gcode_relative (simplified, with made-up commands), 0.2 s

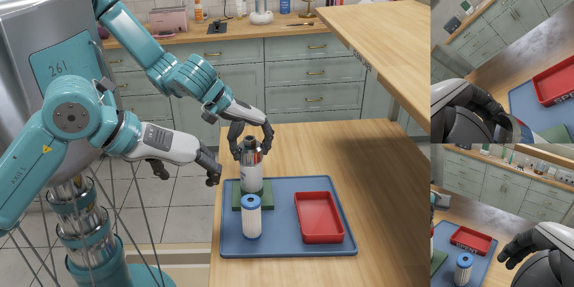R 421 -167 1034, -3 41 -91, 99 10 1, 64, tips 15 7 125, 21 86 126, 4 87 125. L 488 55 945, 0 0 -100, -84 -54 0, 50, tips 15 -14 124, 21 -78 125, 3 -79 125. Base. Camera 621 -611 1378, -26 82 -51, 96 26 -9

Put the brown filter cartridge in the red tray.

T1 G91 G1 X0.0 Y0.0 Z0.0 A0.0 B0.0 C0.0 S64.8
T2 G91 G1 X0.1 Y-0.1 Z6.9 A0.0 B0.0 C0.0 S35.2
